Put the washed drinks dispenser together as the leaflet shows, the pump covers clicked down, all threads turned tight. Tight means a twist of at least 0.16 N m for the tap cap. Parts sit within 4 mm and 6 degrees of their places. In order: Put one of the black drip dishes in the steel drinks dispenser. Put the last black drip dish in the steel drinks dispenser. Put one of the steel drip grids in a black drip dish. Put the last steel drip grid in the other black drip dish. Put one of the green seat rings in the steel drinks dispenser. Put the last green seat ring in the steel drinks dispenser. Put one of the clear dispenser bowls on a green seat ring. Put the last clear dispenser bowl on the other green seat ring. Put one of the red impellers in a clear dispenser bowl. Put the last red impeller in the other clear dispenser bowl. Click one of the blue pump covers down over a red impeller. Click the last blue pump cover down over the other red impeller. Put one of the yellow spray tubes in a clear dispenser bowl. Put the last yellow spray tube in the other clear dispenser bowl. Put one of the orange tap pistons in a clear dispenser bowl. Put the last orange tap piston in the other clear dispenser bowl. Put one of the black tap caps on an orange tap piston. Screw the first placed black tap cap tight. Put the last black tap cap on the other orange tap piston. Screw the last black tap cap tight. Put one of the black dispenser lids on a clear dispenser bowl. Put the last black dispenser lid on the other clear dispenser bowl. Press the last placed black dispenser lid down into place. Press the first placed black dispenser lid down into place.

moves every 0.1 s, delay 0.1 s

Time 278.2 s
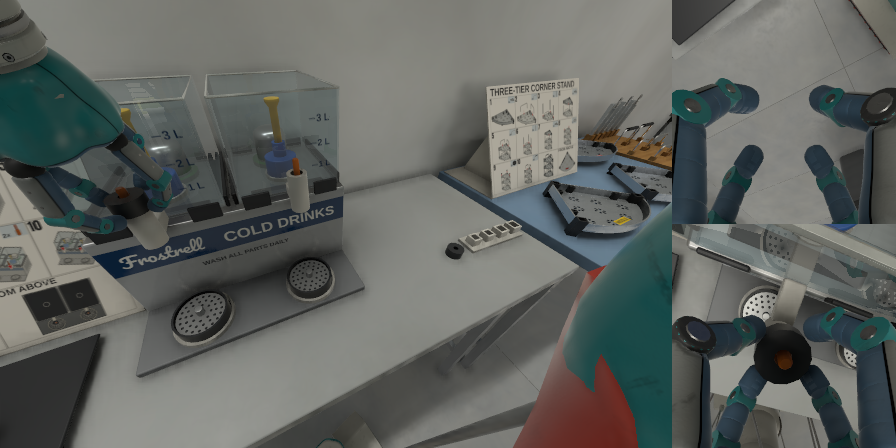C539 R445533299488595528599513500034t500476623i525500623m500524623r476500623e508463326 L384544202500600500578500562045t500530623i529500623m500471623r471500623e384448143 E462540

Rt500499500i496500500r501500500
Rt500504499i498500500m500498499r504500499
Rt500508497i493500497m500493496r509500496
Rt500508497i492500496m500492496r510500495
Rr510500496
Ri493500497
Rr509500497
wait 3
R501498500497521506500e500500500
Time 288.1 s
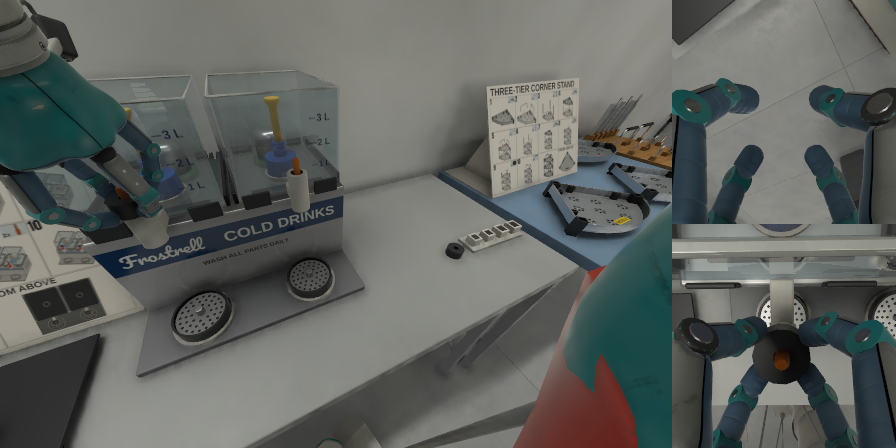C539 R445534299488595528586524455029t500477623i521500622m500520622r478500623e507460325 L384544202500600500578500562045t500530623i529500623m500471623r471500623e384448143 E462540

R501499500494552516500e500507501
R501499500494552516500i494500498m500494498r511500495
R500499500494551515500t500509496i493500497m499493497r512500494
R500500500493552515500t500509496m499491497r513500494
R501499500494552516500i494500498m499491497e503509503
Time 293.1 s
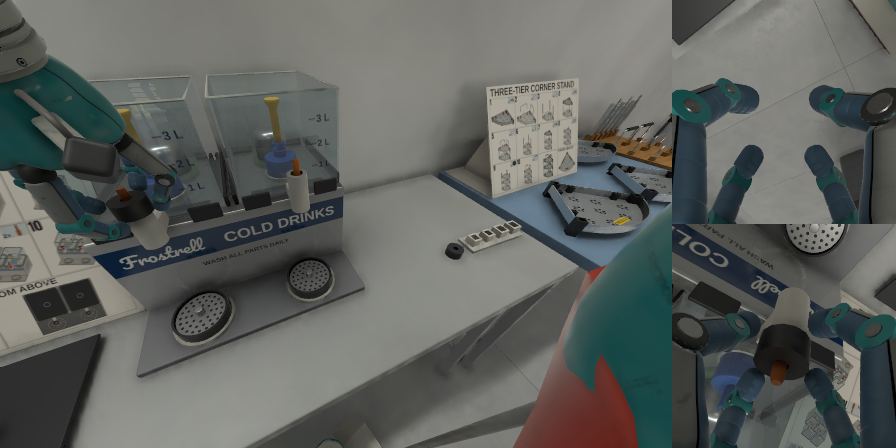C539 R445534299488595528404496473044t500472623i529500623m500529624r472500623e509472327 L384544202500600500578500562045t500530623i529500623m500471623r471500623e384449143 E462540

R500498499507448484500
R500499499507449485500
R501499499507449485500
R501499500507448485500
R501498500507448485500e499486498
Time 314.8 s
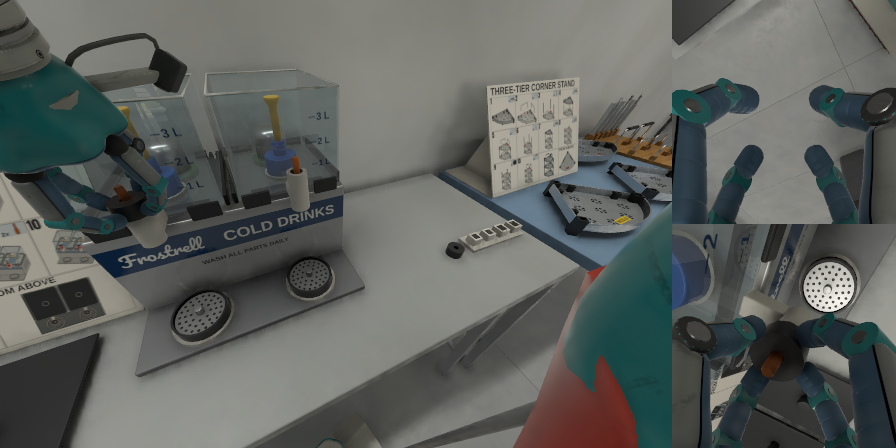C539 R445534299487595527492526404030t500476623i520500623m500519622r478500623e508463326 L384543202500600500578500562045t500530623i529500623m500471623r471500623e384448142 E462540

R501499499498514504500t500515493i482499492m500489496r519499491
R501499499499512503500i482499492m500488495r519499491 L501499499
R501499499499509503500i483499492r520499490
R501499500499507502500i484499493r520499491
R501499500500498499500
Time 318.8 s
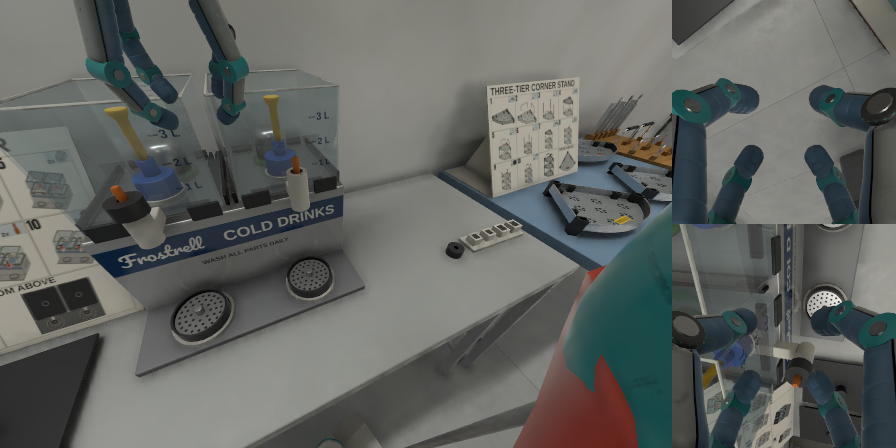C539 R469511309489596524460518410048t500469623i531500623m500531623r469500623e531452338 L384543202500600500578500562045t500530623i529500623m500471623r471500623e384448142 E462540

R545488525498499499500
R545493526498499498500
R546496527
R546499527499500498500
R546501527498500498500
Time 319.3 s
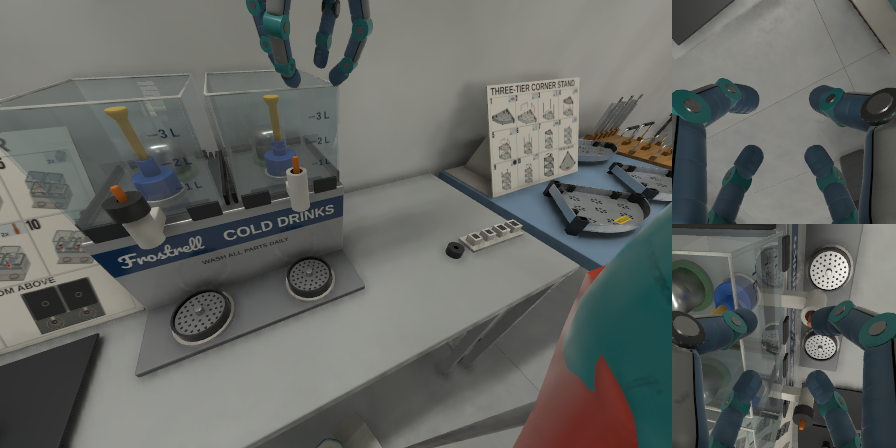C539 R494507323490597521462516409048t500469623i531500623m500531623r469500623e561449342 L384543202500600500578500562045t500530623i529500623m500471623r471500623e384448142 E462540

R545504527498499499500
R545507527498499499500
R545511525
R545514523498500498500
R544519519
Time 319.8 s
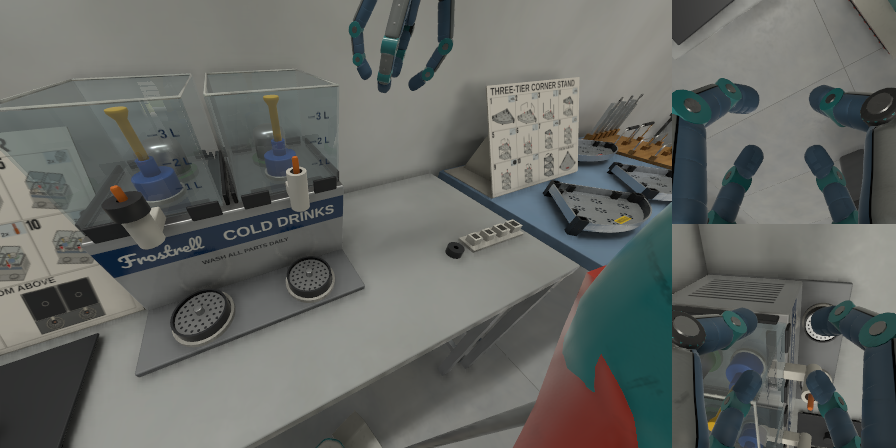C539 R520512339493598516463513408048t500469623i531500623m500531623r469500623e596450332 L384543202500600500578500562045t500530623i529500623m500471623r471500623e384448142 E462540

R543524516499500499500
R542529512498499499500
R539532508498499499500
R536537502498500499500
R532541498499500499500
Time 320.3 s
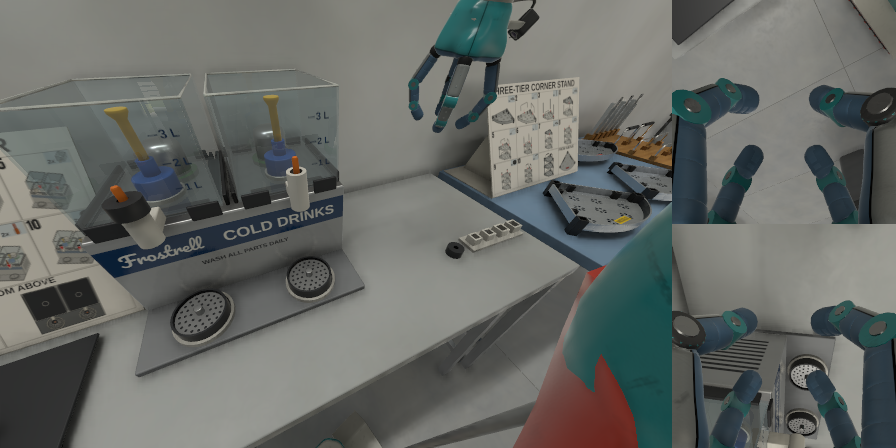C539 R540527344494599513464510407048t500469623i531500623m500531623r469500623e609450323 L384543202500600500578500562045t500530623i529500623m500471623r471500623e384448142 E462540

R529543494499499498500
R526543492498499498500
R524545491498500499500
R522546490498500499500
R521547490e495516509
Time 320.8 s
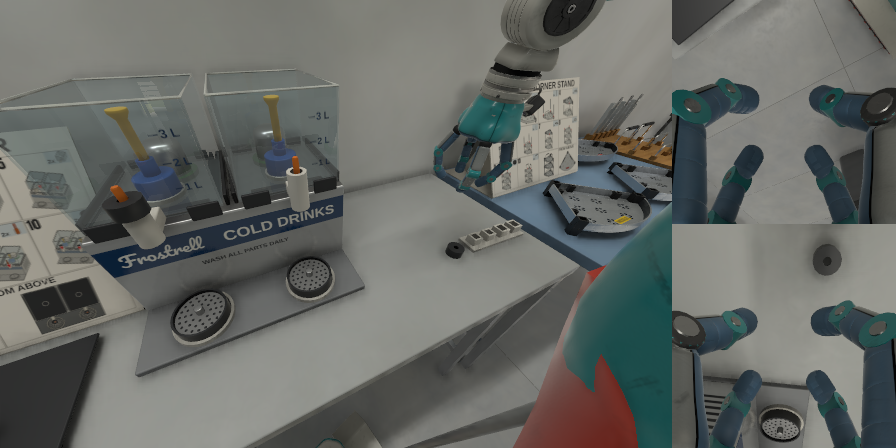C539 R555552341497599510465508407048t500469623i531500623m500531623r469500623e613454321 L384543202500600500578500562045t500530623i529500623m500471623r471500623e384448142 E462540

R519546492499499499500e493518511
R515546494
R512544495
R507535496
R503524498
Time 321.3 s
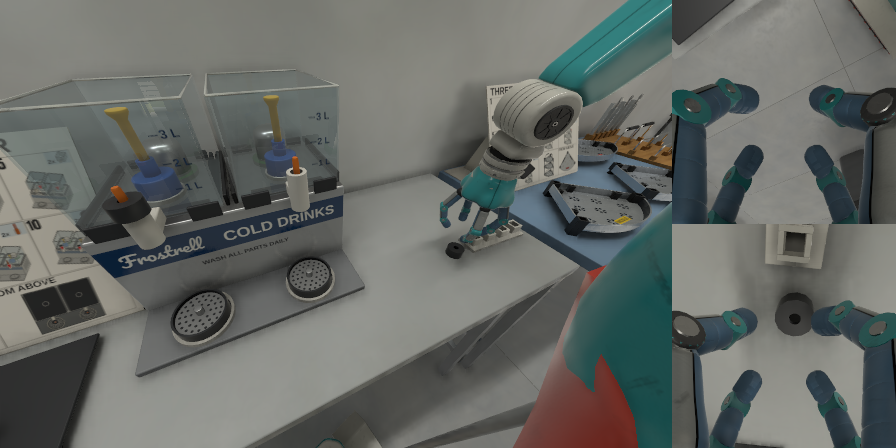C539 R563577338498600508466507406048t500469623i531500623m500531623r469500623e609465326 L384543202500600500578500562045t500530623i529500623m500471623r471500623e384448142 E462540

R501511499
hold
R500499500
hold
R500500500
R499506498
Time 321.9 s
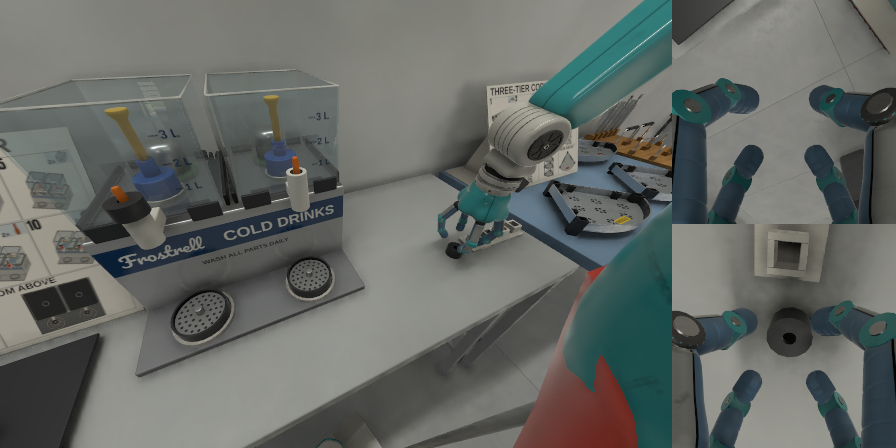C539 R563582337498600509466507406048t500469623i531500623m500531623r469500623e608470328 L384543202500600500578500562045t500530623i529500623m500471623r471500623e384448142 E462540

R498513497
R498517498
R499516499
R500509500
hold
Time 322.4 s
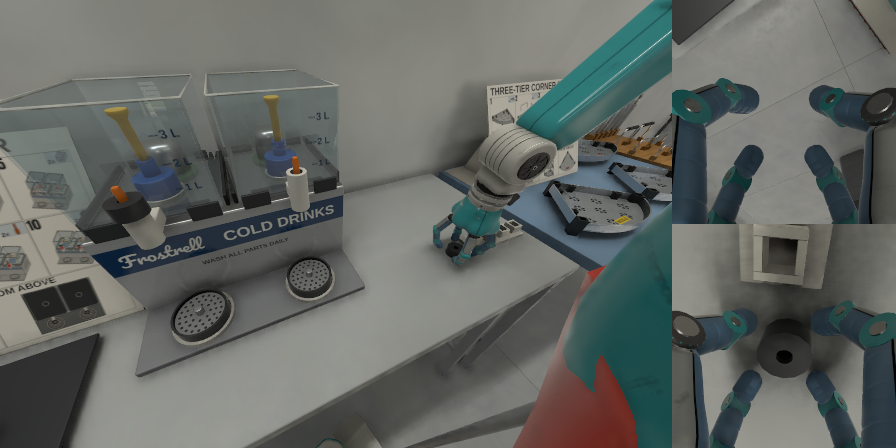C539 R562589337498600509466507406048t500469623i531500623m500531623r469500623e606476329 L384543202500600500578500562045t500530623i529500623m500471623r471500623e384448142 E462540

hold
Rt500504500i496500500m500497500r504500500
Rt500512500i488500500m500489500r512500500
hold
Rt500503499i496500499m500496499r504500499
Rt500505498i491500497m500491497r509500497
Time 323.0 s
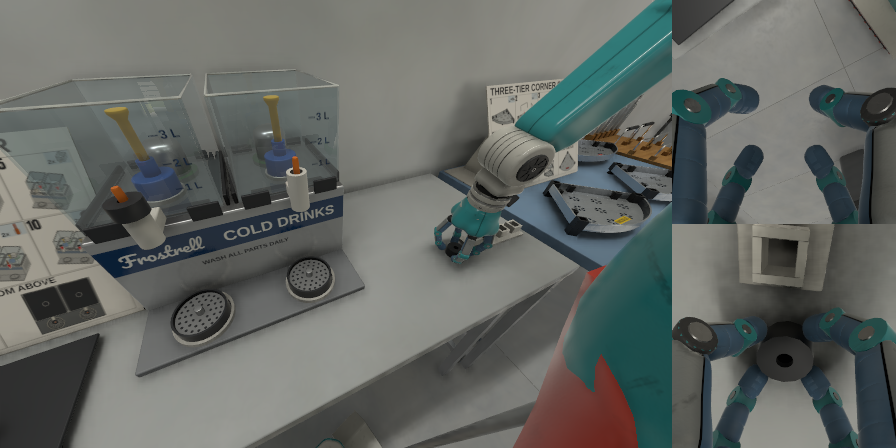C539 R563589337498600509466507406032t500479623i523500623m500524623r477500623e606476329 L384543202500600500578500562045t500530623i529500623m500471623r471500623e384448142 E462540

Rt500509496i487500494m500487495r513500494
Rm500487495
hold
Ri488500495r512500495
hold
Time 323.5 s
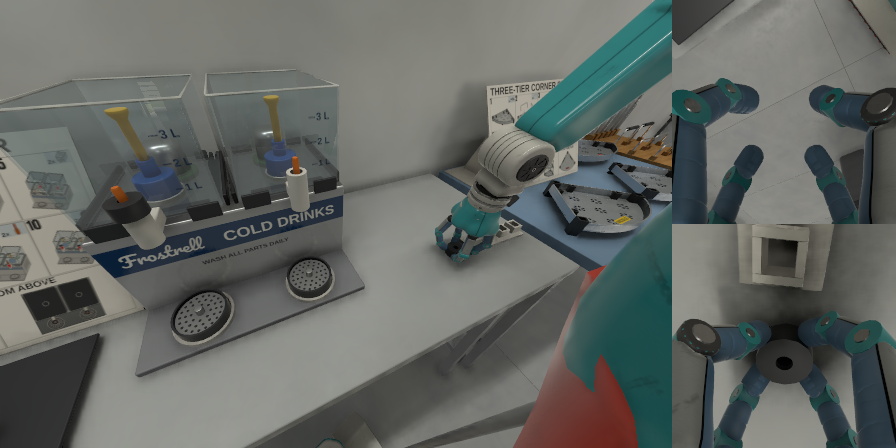C539 R563589337498600509466507406028t500480622i521500622m500522622r479500622e606476329 L384543202500600500578500562045t500530623i529500623m500471623r471500623e384448142 E462540

hold
hold
hold
R500500500
hold
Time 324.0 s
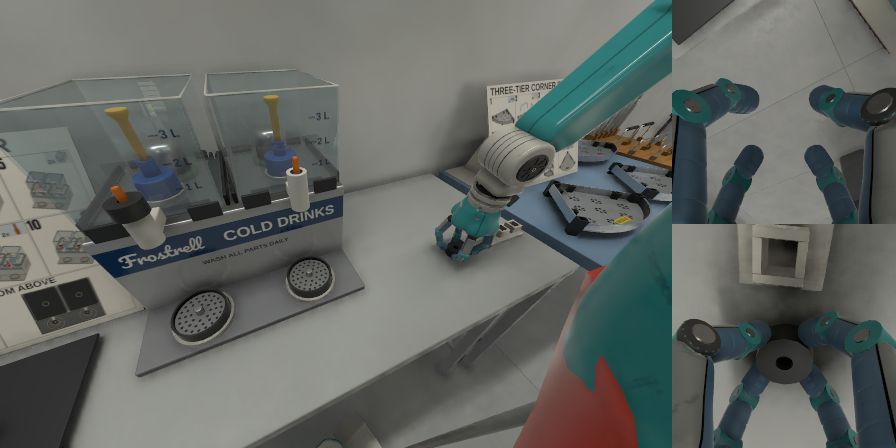C539 R563589337498600509466507406028t500480622i521500622m500522622r479500622e606477329 L384543202500600500578500562045t500530623i529500623m500471623r471500623e384448142 E462540

hold
hold
R498492500
R494484499
R484477498
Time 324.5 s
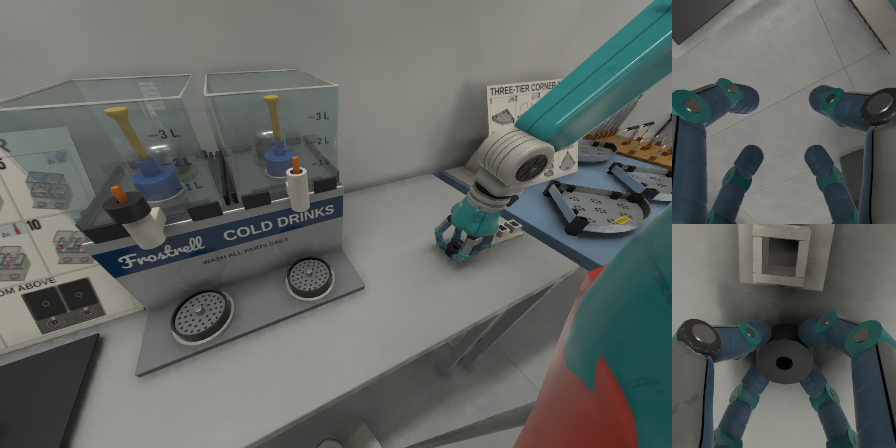C539 R562589337498600509466507406028t500480622i521500622m500522622r479500622e606476329 L384543202500600500578500562045t500530623i529500623m500471623r471500623e384448142 E462540

R474472498499499500500
R466468497499497500500
R463466497500497500500
R461465496500497500500
R462465495500497500500
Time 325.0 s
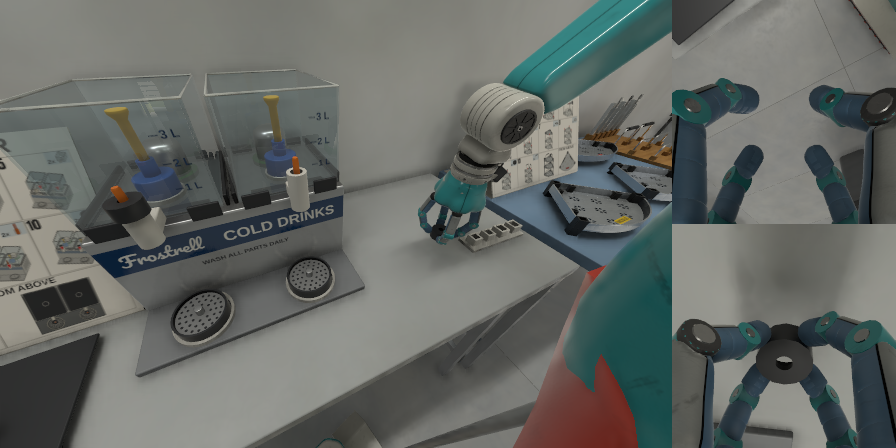C539 R548574336498600508469507405028t500480622i521500622m500522622r479500622e603471331 L384543202500600500578500562045t500530623i529500623m500471623r471500623e384448142 E462540

R462464494500497500500
R463464493500498500500e478492511
R464464491500498500500e477489512
R465463489500497500500e476490511
R466463487500497500500
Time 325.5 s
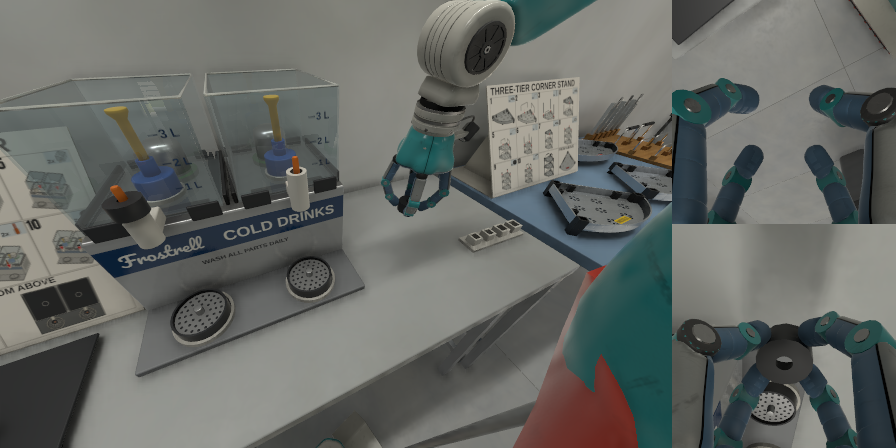C539 R528555332497600508473507404028t500480622i521500622m500522622r479500622e592467337 L384543202500600500578500562045t500530623i529500623m500471623r471500623e384448142 E462540

R467463485500497500500
R468463483500497500500
R469463482500498500500
R467464482500498500500
R465466484500497500500
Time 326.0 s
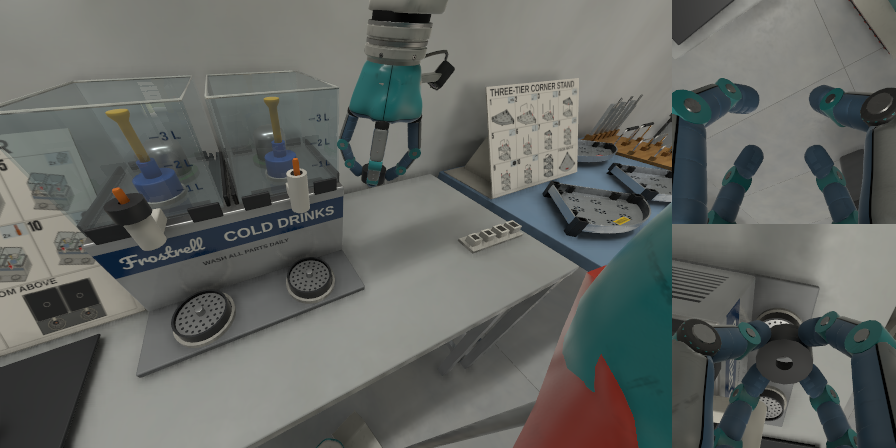C539 R510536324497600508479507403028t500480622i521500622m500522622r479500622e578462342 L384544202500600500578500562045t500530623i529500623m500471623r471500623e384449143 E462540

R463470488500497500500
R461476492
R465485495
R472494498
R484503500
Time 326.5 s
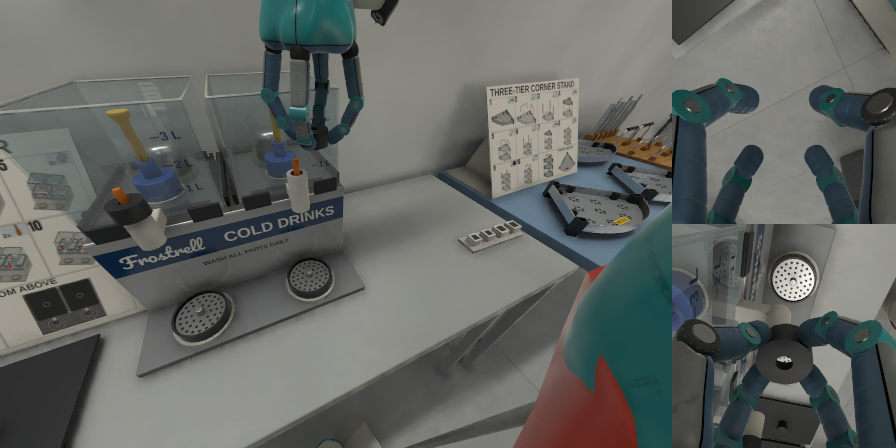C539 R490522318497600508482507402028t500480622i521500622m500522622r479500622e557458344 L384544202500600500578500562045t500530623i529500623m500471623r471500623e384449143 E462540

R494509500500499501500e494504500
R500507500e500501500
hold
hold
hold
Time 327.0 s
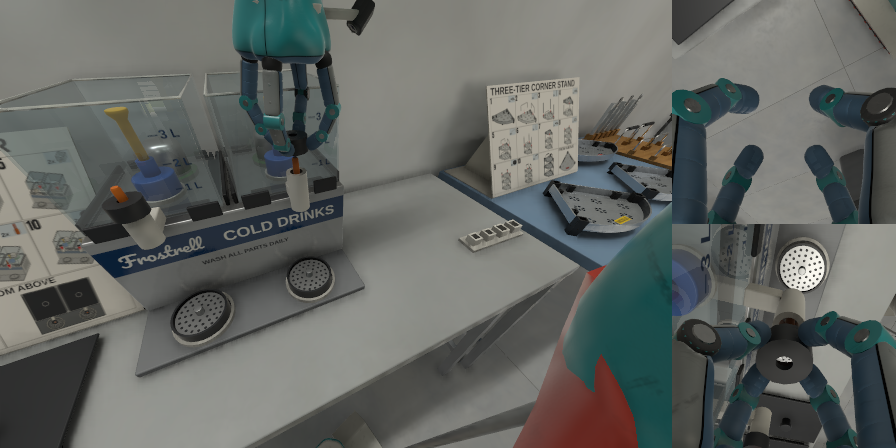C539 R486524318496600508483507402028t500480622i521500622m500522622r479500622e553459344 L384543202500600500578500562045t500530623i529500623m500471623r471500623e384448142 E462540

R500500500
R500503500
R500504499
R501504500
R501504500
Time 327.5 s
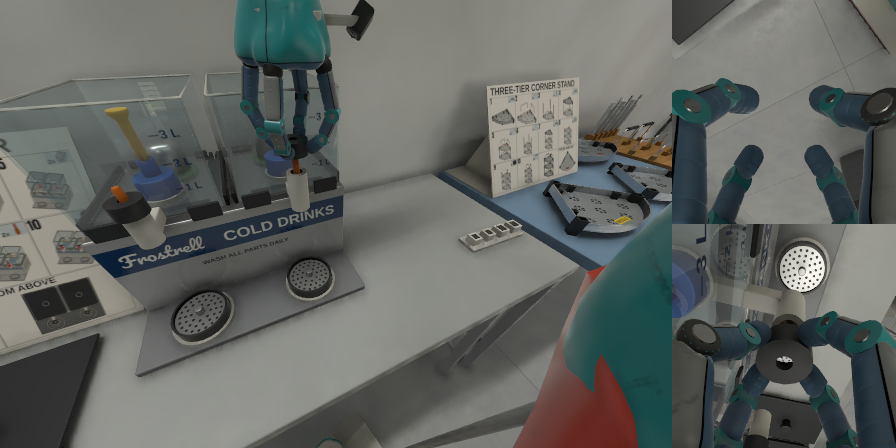C539 R486525318496600508483507402028t500480622i521500622m500522622r479500622e553459344 L384543202500600500578500562045t500530623i529500623m500471623r471500623e384448142 E462540

R501504500
R500505499
R500505499
R500504500
R500504500
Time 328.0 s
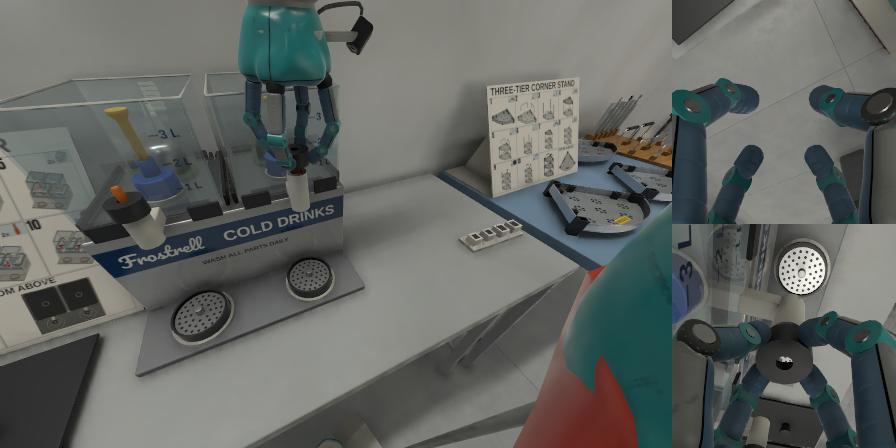C539 R486529318496600508483507402028t500480622i521500622m500522622r479500622e552462344 L384543202500600500578500562045t500530623i529500623m500471623r471500623e384448142 E462540

R501504499
R501504499
R500504500
R500504500
R501504499
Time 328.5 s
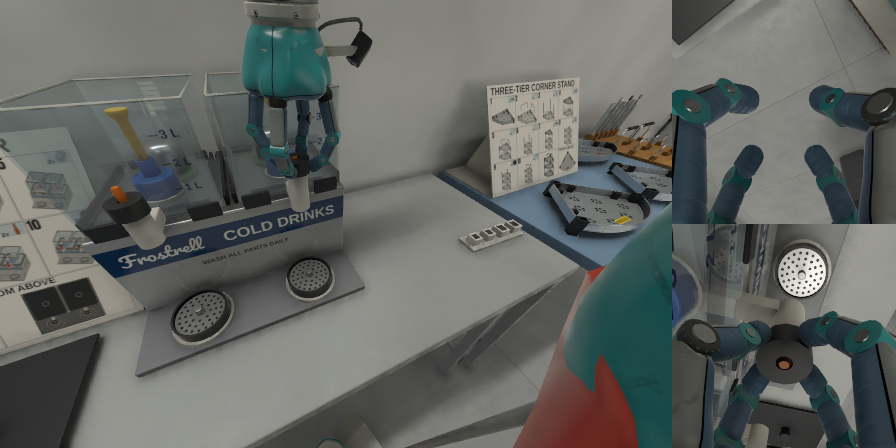C539 R486531318496600508483507402028t500480622i521500622m500522622r479500622e552463344 L384543202500600500578500562045t500530623i529500623m500471623r471500623e384448142 E462540

R501504499
R500503499
hold
R501499499
hold
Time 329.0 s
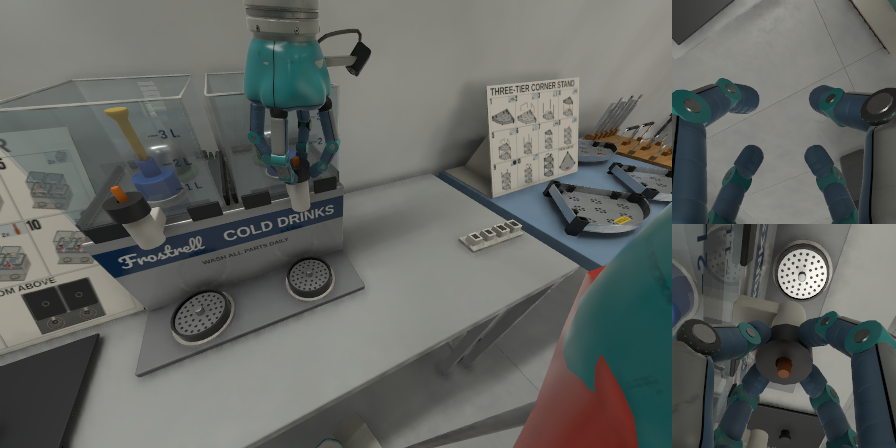C539 R486533318496600508483507402028t500480622i521500622m500522622r479500622e552464345 L384543202500600500578500562045t500530623i529500623m500471623r471500623e384448142 E462540

hold
hold
hold
hold
hold
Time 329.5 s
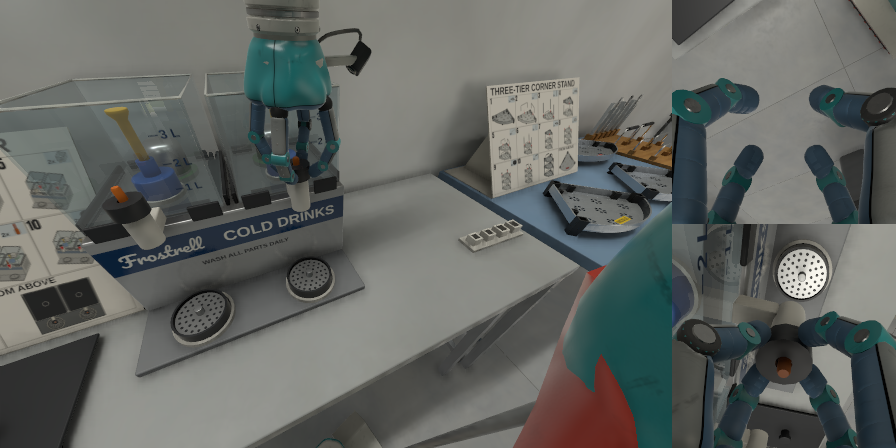C539 R486533318496600508483507402028t500480623i521500622m500522622r479500622e552464344 L384543202500600500578500562045t500530623i529500623m500471623r471500623e384448142 E462540

hold
hold
R500500500
R500500500500501499500
R501500499500507500500
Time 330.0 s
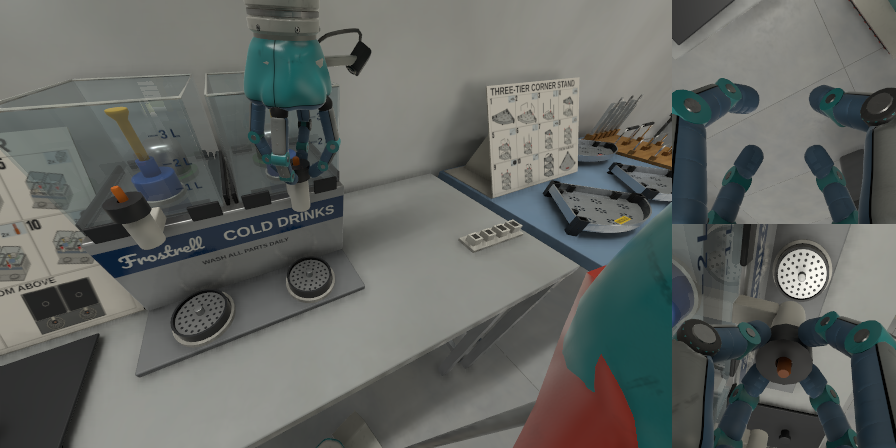C539 R486533318496600508483507402028t500480622i521500622m500522622r479500622e552464345 L384543202500600500578500562045t500530623i529500623m500471623r471500623e384448142 E462540

R501500500500514500500
R500500500500517500500
R500500500500518500500
R500500500500518500500
R500500500500516500500
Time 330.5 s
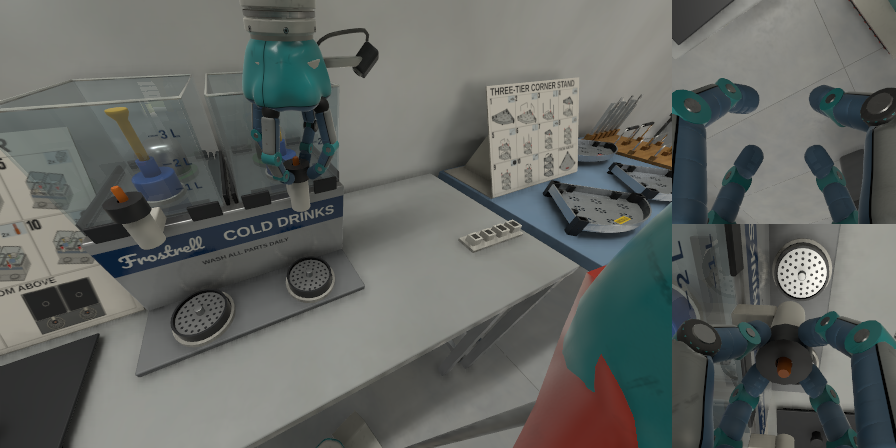C539 R486533318498600508461507408028t500480622i521500622m500522622r479500622e551465345 L384543202500600500578500562045t500530623i529500623m500471623r471500623e384448142 E462540

R500500500500510500500
hold
hold
R500499500t500506498i491501497m500491497r509501497
Rt500502499i497500499m500497499r503500499
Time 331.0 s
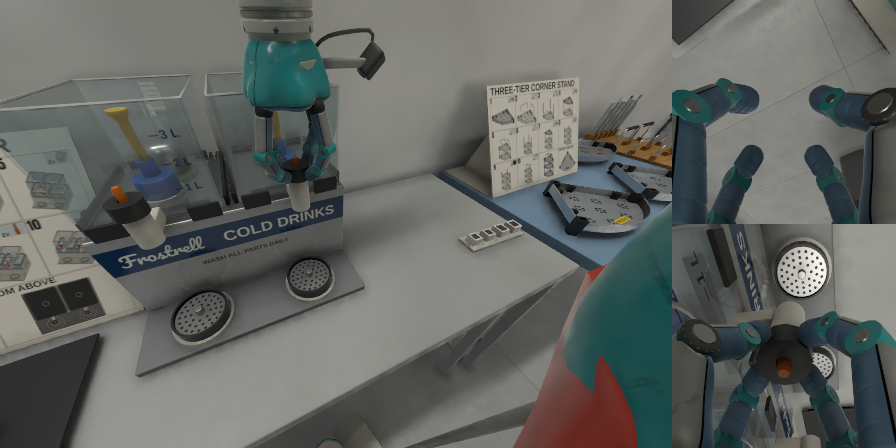C539 R486533318499600508447507415028t500480622i521500622m500522622r479500622e550465344 L384543202500600500578500562045t500530623i529500623m500471623r471500623e384448142 E462540

Rt500499500i501500500m500501500r499500500
R501499500t500498500i502500500m500502500r498500500
R501499499503500502500t500497500i503500500m500503500r497500500
R501499499507500504500t500496500i504500500m500504500r496500500
R501499498510500506500t500495500i504500500m500504500r496500500
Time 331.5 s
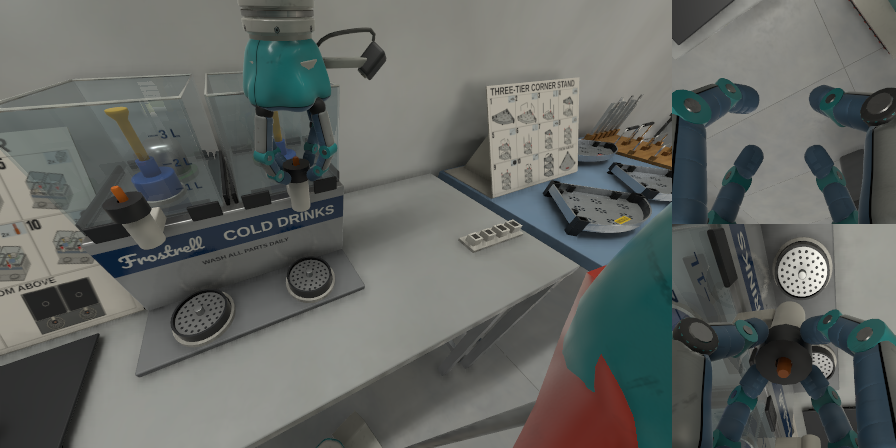C539 R486533318498600510447507415033t500477623i523500623m500524622r477500623e550465344 L384543202500600500578500562045t500530623i529500623m500471623r471500623e384448142 E462540

R500498497512500507500i503500500
R500498497510500506500i502500500r498500500
R500499498508496504500t500499500i502500500
R501499499506481497500r499500500
R501499500506464490500
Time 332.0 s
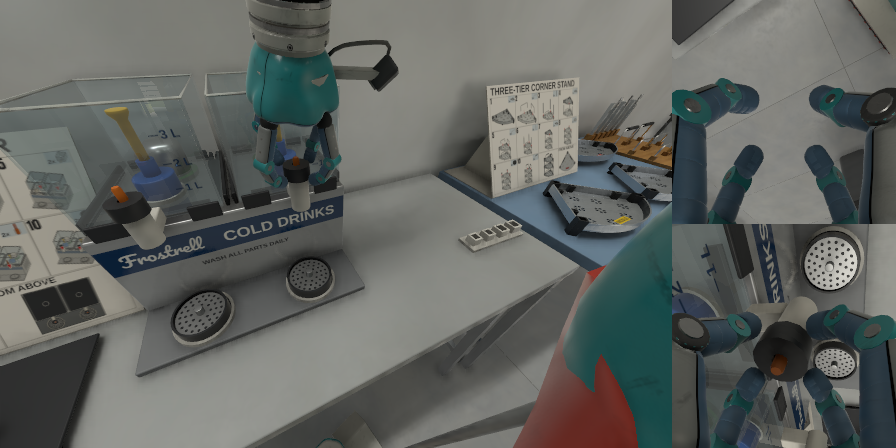C539 R486533317488595527448517416042t500472623i527500623m500528623r473500623e549465344 L384543202500600500578500562045t500530623i529500623m500471623r471500623e384448142 E462540

R500498500506456488500
R500499500506455487500
R501499499506454487500
R501499499506454487500e495486497
R501498500506454487500
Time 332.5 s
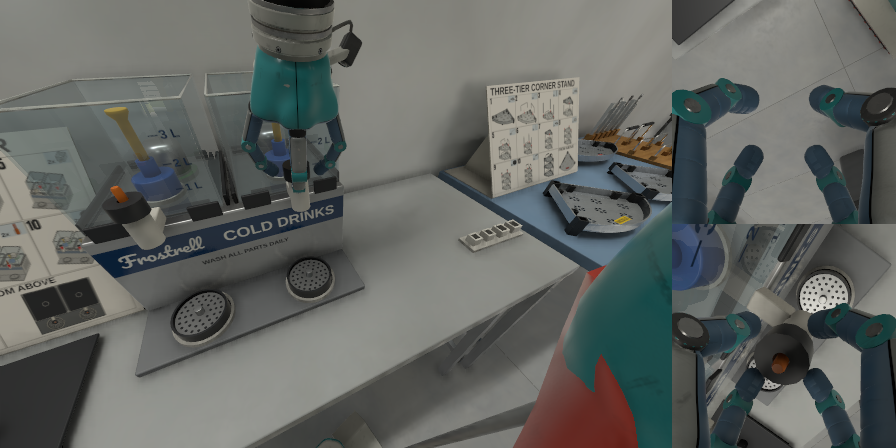C539 R486533317487595528524530408042t500472623i528500623m500528623r472500623e548460344 L384543202500600500578500562045t500530623i529500623m500471623r471500623e384448142 E462540

R500498499506454487500
R501499499506455487500
R501499500506455487500
R500499500506454487500
R500499500506457488500
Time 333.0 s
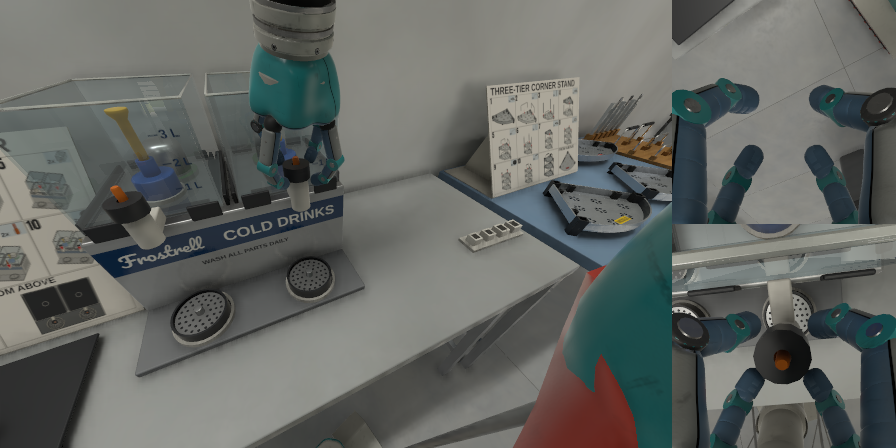C539 R486533317487595528590523463042t500472623i528500623m500528623r472500623e546453342 L384543202500600500578500562045t500530623i529500623m500471623r471500623e384448142 E462540

R500498499504473492500
hold
R501499500500499500500
R501499500t500503500i497500500m500497500r504500500
Rt500504500i490500500m500491500
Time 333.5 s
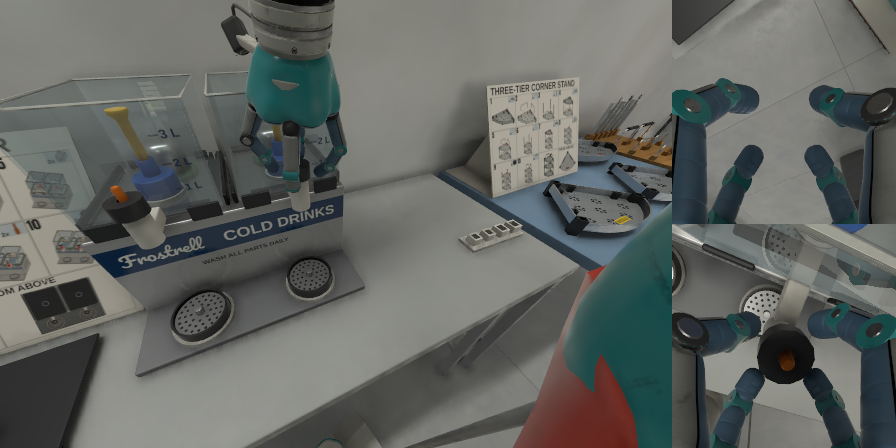C539 R486533317487595528599512503042t500472623i528500623m500528623r472500623e545451342 L384543202500600500578500562045t500530623i529500623m500471623r471500623e384448142 E462540

Rt500504500i493500500r504500500
Rt500504500m500496500r505500500
Rt500504500i501500499m500501500
Rt500499500i501500500r505500500
Rt500502499i494500498m500495498r504500498
Rt500505498i488500497m500490497r507500497
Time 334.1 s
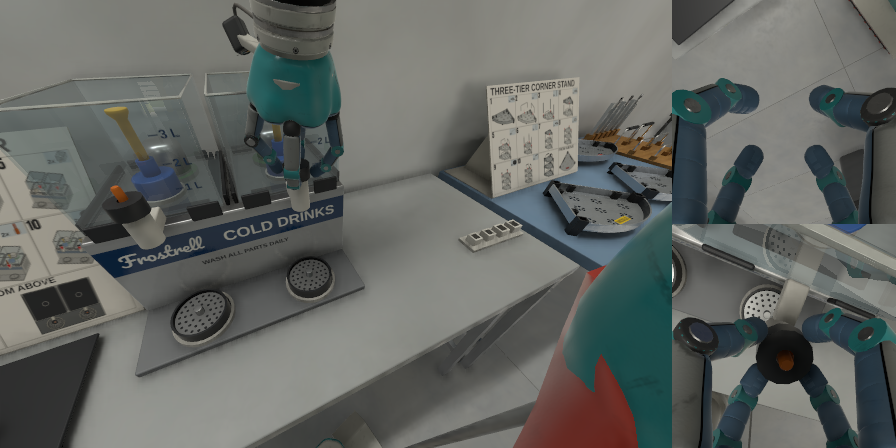C539 R486533317487595528599513503033t500477623i524500623m500523623r478500624e545451342 L384543202500600500578500562045t500530623i529500623m500471623r471500623e384448142 E462540

Rt500505498i491500497m500492498r506500497
Rt500505498i491500497m500493498r508500497
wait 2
R500499499497521506500
R500499499494542512500
R501499500493551515500
R500498500494552515500
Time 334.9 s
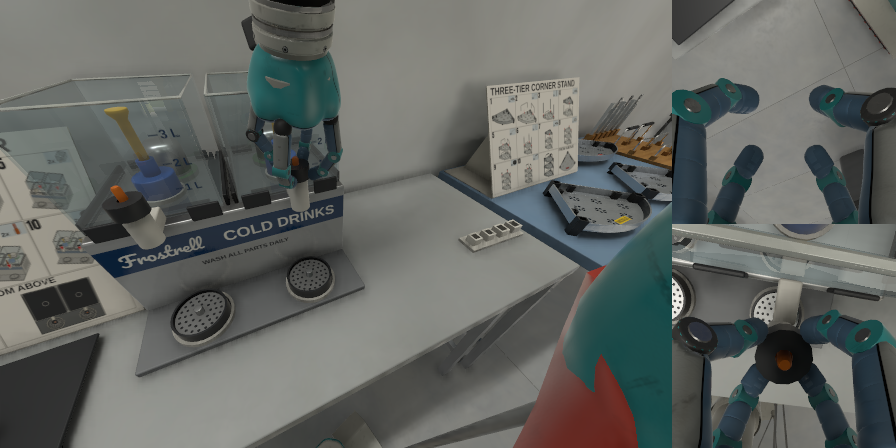C539 R486533317487595528594520472030t500477623i522500623m500520623r478500623e546453342 L384543202500600500578500562045t500530623i529500623m500471623r471500623e384448142 E462540

R500499500494552515500e502509502
R500499500493552515500
R500499500493552515500
R500499500493552515500i493499498m499494498r506499498
R500499500494552516500
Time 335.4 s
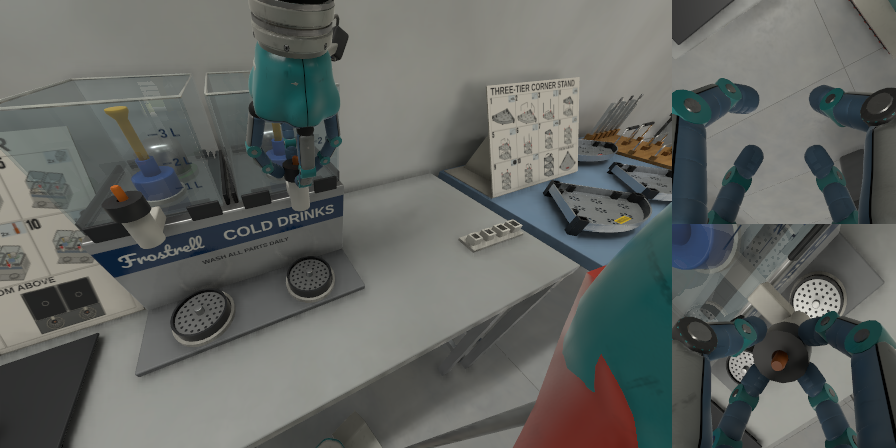C539 R486533317488595528524530408030t500477623i521500623m500520622r479500623e548459344 L384543202500600500578500562045t500530623i529500623m500471623r471500623e384448142 E462540

R501499500494552515500
R501499500493552515500t500507498i494499498m499493498r508499497
R500500500493552515500t500507497i493499498m499492497r509499496
R500500500493552515500t500507497i493499498m498490496r510499496e503511501
R500500500494552515500t500508497i491499497m498489495r512499495
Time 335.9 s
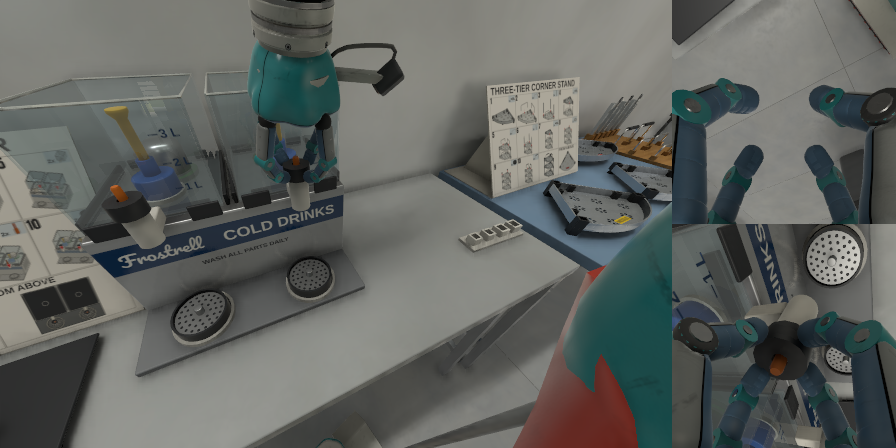C539 R486532317488595528431512429030t500478623i520500622m500521623r478500623e550467344 L384543202500600500578500562045t500530623i529500623m500471623r471500623e384448142 E462540

R501499500494552515500t500507497i492499497m498489495r512499494
R501499500494552516500i492499497m498489495r512499494
R501499500493552516500i492499498m498489495r511499495
R500499499493552516500i492499498m498488495r511499495
R500500499494551515500i492499498m497488495r512499495
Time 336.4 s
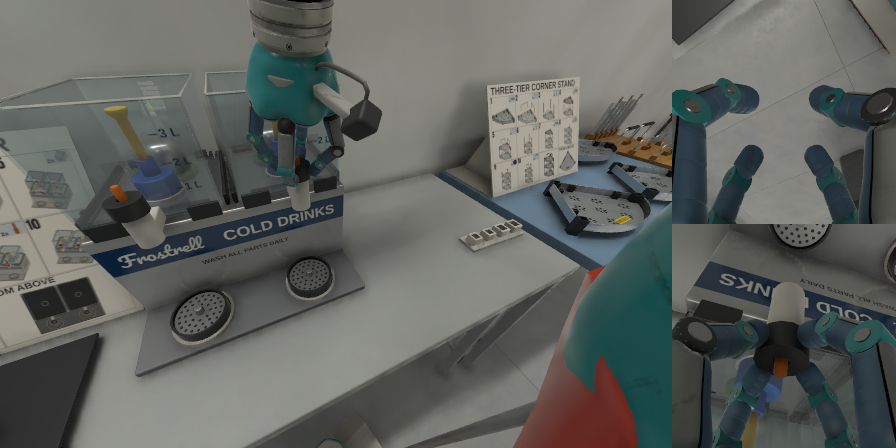C539 R486532318488595527403483516028t500479622i520500622m500521623r478500623e551474344 L384543202500600500578500562045t500530623i529500623m500471623r471500623e384448142 E462540

R500500499494551515500i492499497m497488495r512499495
R500500499493552516500i492499497m497488494r511499495e503516498
R500500499493552516500i492499497m497488494r510499496
R500500499493552516500i492499497m497487494r510499496
R500501499493552515500i491499496m497488494r510499496
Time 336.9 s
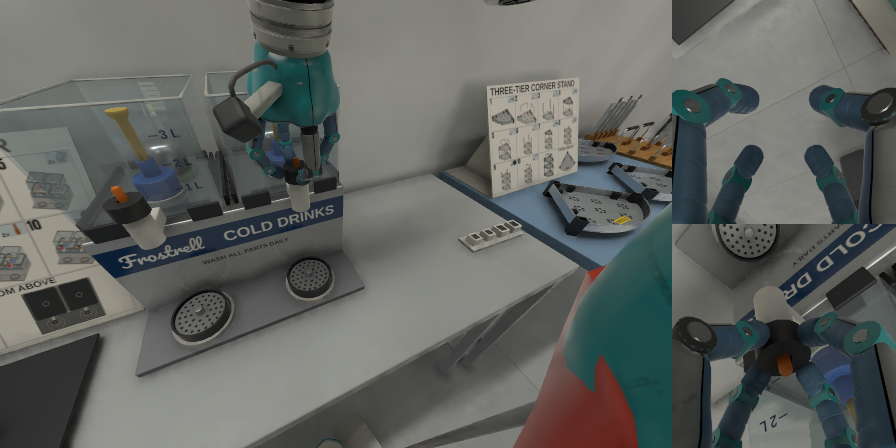C539 R486532318488595528475470592028t500479622i521500623m500520623r479500622e553485343 L384543202500600500578500562045t500530623i529500623m500471623r471500623e384449143 E462540

R499501499493551515500i492499496m497488494r510499496e502518497
R499501499494548515500m497488495r509499497
R500500499496530510500m497488494r509499497
R499501499499511504500i492499497m497488495r509499498
R499501500500502501500m497488495r509499498
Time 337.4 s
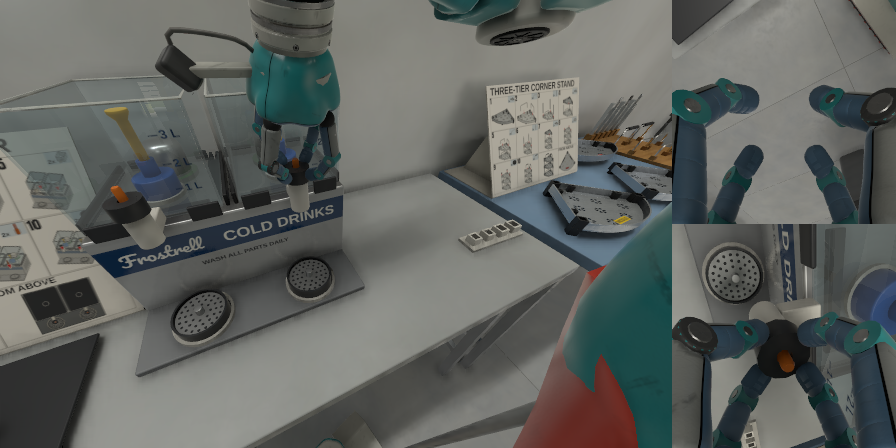C539 R486532318487595528549482585029t500478622i520500622m500520622r479500621e553491342 L384543202500600500578500562045t500530623i529500623m500471623r471500623e384448143 E462540

Rm497488495r509499498
Ri493499498m496488495
Rt500505498i495499498m497492496r506500498
R500500499t500501499i499500499m499498499r502500499
R500499499t500499500i501500500m500501500r499500500
Rt500498500i502500500m500502500r498500501
